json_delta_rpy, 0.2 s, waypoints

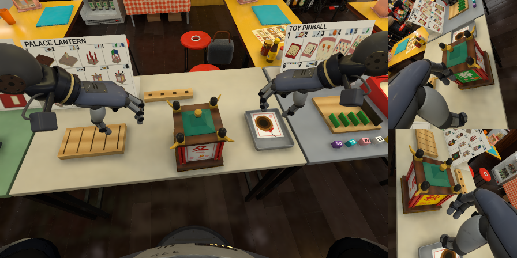R 445 -222 303, 0 0 -100, 50 87 0, 37, tips 15 21 124, 24 73 125, 6 73 126, -10 40 66, -21 39 59. L 390 175 315, 0 0 -100, -49 87 0, 62, tips 15 -8 124, 24 -85 125, 6 -85 125, -10 -41 66, -21 -39 60. Base. Head 0 56. Camera 121 0 692, 56 0 -83, 0 -100 0

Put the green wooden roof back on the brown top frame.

{"done": true}
